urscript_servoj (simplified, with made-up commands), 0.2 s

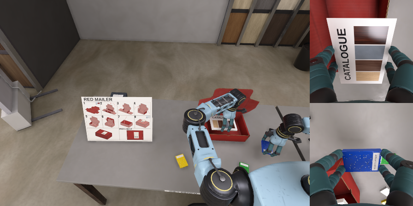R joints 84 61 -96 132 80 -83 -88, 350 -189 141, 0 0 -100, -94 34 0, 68, tips 19 -41 131, 19 43 131, -19 44 131, -19 -41 131. L joints 82 11 -90 72 83 -86 57, 517 6 137, 0 0 -100, -100 7 0, 100, tips 19 58 132, 19 -58 132, -19 -58 133, -19 58 133. Torso joints 786. Base. Camera -67 417 986, 66 1 -75, 0 -100 -1
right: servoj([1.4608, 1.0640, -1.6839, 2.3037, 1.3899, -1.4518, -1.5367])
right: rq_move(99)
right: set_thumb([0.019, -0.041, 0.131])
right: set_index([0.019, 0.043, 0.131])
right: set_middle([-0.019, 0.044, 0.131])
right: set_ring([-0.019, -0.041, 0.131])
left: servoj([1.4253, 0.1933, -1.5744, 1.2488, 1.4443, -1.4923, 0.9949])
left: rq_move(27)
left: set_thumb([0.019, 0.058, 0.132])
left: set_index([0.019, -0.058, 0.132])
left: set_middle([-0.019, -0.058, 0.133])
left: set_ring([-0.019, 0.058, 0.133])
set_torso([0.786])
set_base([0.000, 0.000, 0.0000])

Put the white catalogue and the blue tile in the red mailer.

right: servoj([1.4619, 1.0561, -1.6833, 2.3022, 1.3906, -1.4550, -1.5309])
right: rq_move(134)
right: set_thumb([0.019, -0.017, 0.128])
right: set_index([0.019, 0.005, 0.123])
right: set_middle([-0.019, 0.005, 0.122])
right: set_ring([-0.019, -0.005, 0.122])
left: servoj([1.4253, 0.2000, -1.5732, 1.2538, 1.4452, -1.4915, 0.9933])
left: rq_move(61)
left: set_thumb([0.019, 0.044, 0.135])
left: set_index([0.019, -0.034, 0.136])
left: set_middle([-0.019, -0.035, 0.135])
left: set_ring([-0.019, 0.035, 0.136])
set_base([0.001, -0.029, 0.0026])
